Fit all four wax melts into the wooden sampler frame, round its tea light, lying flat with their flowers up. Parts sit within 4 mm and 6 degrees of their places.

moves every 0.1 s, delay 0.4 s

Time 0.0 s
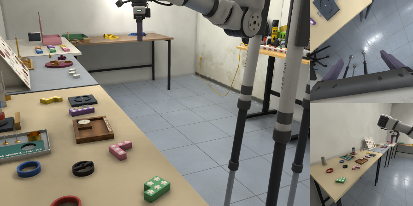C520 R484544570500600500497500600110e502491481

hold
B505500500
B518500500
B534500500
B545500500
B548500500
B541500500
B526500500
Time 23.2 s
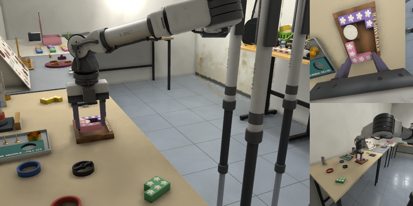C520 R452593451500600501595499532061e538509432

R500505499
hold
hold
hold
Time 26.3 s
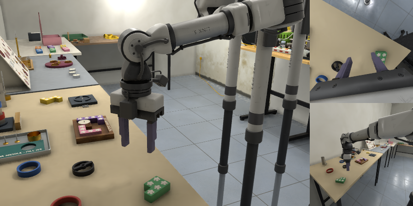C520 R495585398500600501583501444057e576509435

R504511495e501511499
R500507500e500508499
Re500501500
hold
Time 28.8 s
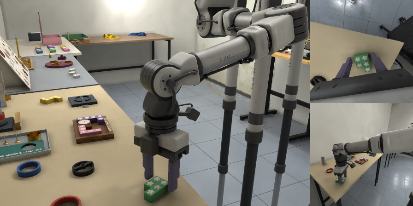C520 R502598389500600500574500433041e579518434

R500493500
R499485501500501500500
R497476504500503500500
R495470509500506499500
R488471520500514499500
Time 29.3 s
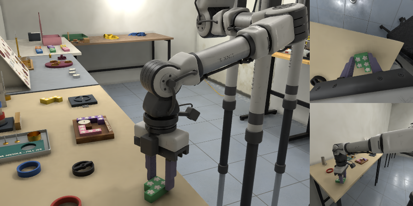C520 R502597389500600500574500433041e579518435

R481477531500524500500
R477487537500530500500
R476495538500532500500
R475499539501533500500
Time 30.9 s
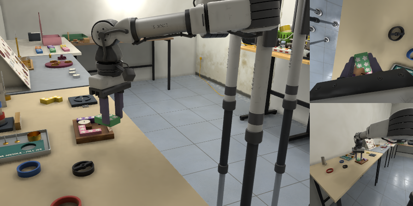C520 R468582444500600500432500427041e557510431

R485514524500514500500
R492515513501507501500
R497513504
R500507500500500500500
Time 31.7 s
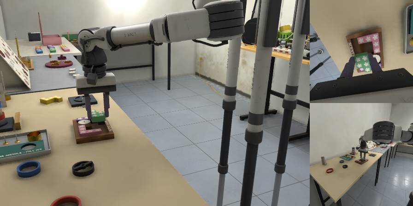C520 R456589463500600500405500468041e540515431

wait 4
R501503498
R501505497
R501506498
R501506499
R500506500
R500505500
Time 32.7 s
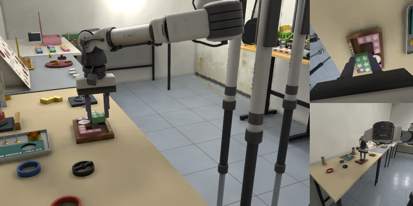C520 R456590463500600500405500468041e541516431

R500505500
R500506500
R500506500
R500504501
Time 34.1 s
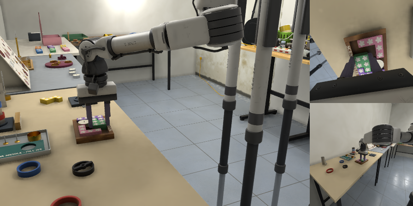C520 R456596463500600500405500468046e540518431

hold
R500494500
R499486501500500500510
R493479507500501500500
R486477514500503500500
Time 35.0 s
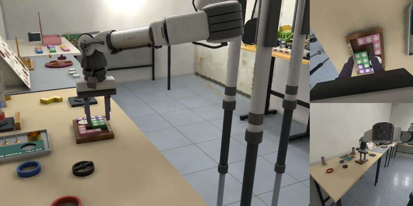C520 R454589465500600500405500469057e537514432

R467500533500514500500
R467500534500514500500
R466500534500514501500
R467500534500514501500
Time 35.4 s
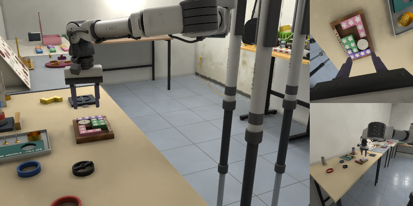C520 R439585480500600500401500487057e519514437

R467500534500514500500
R467500534500514500500
R466500533500515501500
R466499533500515501500
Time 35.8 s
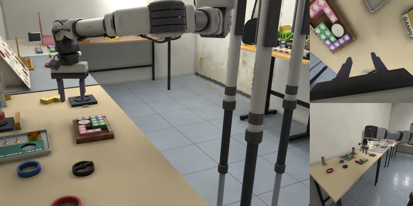C520 R425585494500600500400500508057e502515446

R467499534500514501500
R467500534500514501500
R467501533500514500500
R468502532500513500500
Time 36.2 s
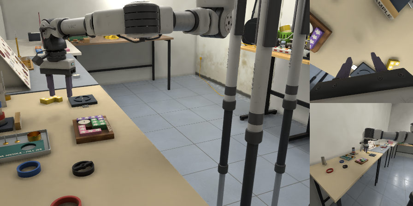C520 R410585509500600500405500530057e486517459

R472506528500509501500
R477509522500505501500
R487511513500503501500
R495511505
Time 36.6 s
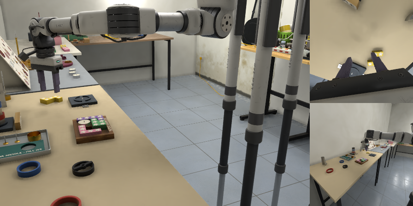C520 R396585524501600500413501549057e473519476

R499507500
R500502499
hold
hold
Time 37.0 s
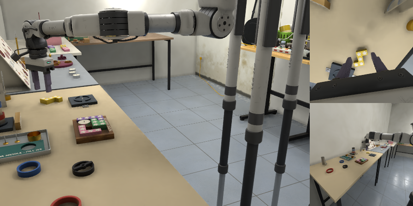C520 R390590530500600500416500554057e469522485

hold
hold
hold
R500504500
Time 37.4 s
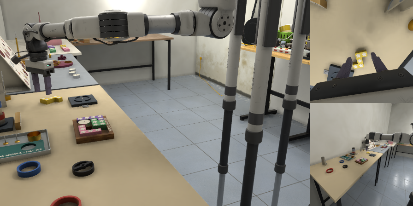C520 R390590530500600500416500554057e469522485

R500509499
R500514499
R500516499
R501514500
R500509500
R500504500
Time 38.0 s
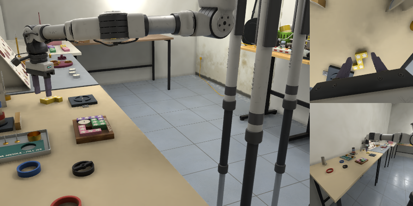C520 R390595530500600500416500554057e469524485

hold
hold
R500500500500500500481
hold
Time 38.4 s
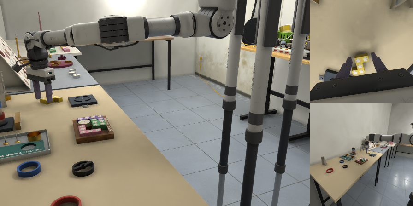C520 R390598529500600500416500554057e469526485

hold
hold
hold
hold
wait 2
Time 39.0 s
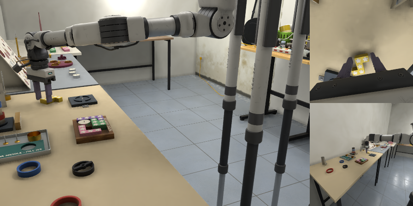C520 R390598529500600500416500554040e469526485

R500493500
R500485500
R502476497
R507470492500501500500
R515470481500505500500
R523475472500508500500
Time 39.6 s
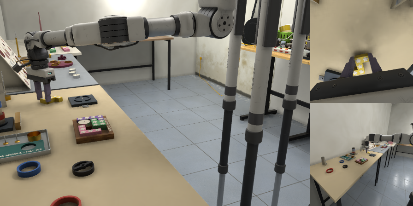C520 R390596529500600500416500554040e469524485

R529486465500509499500
R532495462500511499500e528498459
R532499461500511499500
R532500461500511499500
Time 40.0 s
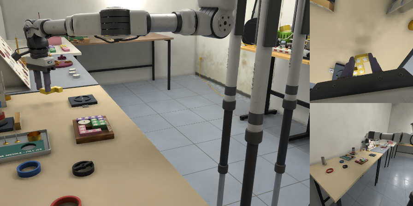C520 R396583522499600500419500559040e474517475

R532500461500511500500
R532500461500511500500
R531500461500511499500
R531500461500511499500
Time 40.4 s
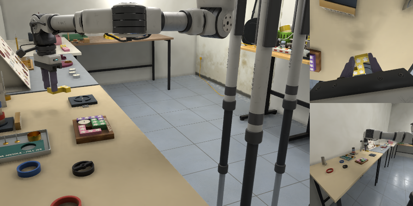C520 R410581505500600500430500572040e488516457

R532500461500511499500
R532500461500511500500
R532501461500511500500
R532501461499511499500
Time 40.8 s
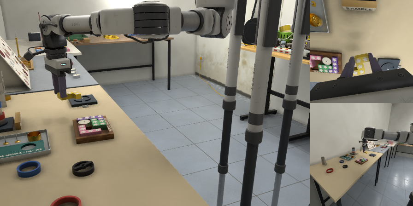C520 R423581488500600500443500582040e504516444

R531502461499511499500
R529504463500510499500
R525510470500507500500
R518514478500504500500
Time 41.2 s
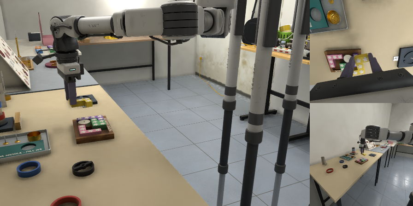C520 R438582471500600500458500591040e522515436

R510515488
R503512496
R500507500
hold
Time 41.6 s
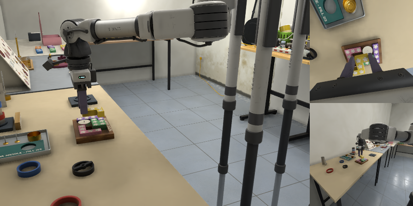C520 R448585458500600500469500595040e536517432

hold
hold
hold
hold
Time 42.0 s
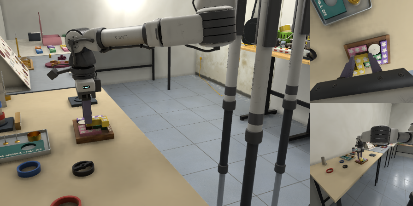C520 R449589457500600500469500595040e536518432

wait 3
R499504501
R499507501
R499507501
R500505500
R500505500
R500506500
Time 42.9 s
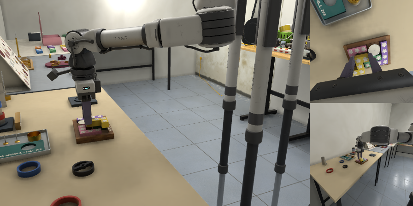C520 R449590457500600500469500595040e536519432

R500506500
R500505500
hold
hold
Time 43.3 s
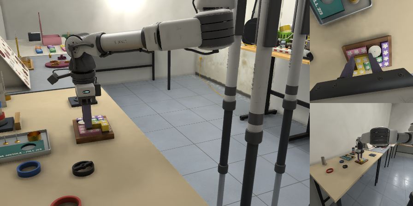C520 R449593457500600500469500595040e535520432

hold
R500500500500500500506
hold
hold
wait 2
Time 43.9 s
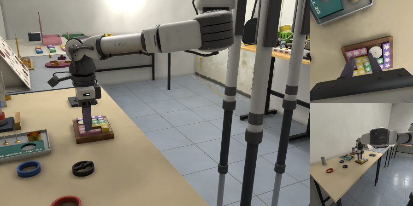C520 R449594457500600500469500595040e535521432

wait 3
R500494500
R500486500
R501477500
R502470501500500500540e503489500
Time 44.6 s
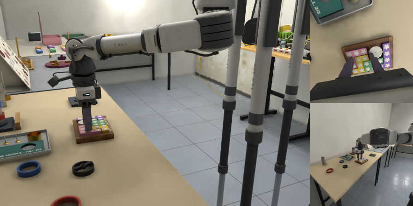C520 R449594457500600500469500595046e535521432

R505463503500500500540
R508460505500500500540
R511464507500500500540
R512472507500500499540
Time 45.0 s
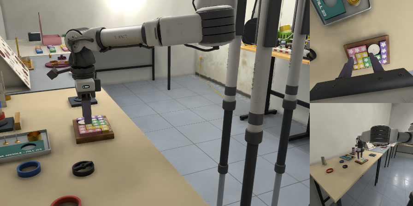C520 R449583458500600500469500595046e536517432

R509482506500500499540
R506489504
R503495503
hold
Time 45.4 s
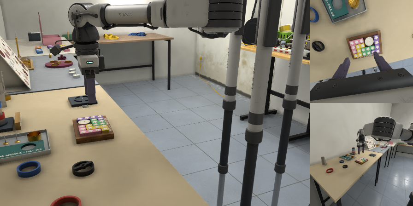C520 R454568460500600500469500595092e540509432

hold
hold
hold
hold
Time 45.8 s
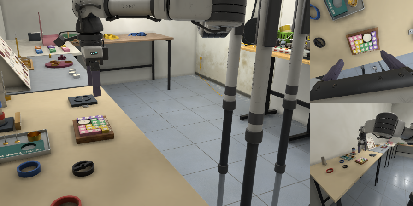C520 R455566461500600500469500595110e541507432

hold
hold
hold
hold
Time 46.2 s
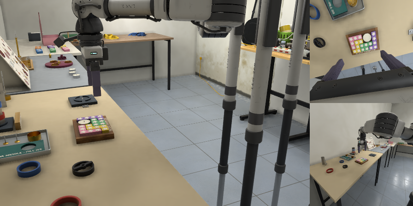C520 R455567461500600500468500595110e541507432

hold
hold
hold
hold
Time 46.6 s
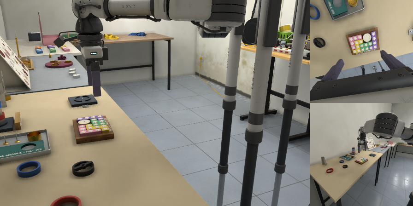C520 R455567461500600500468500595110e541507432

done
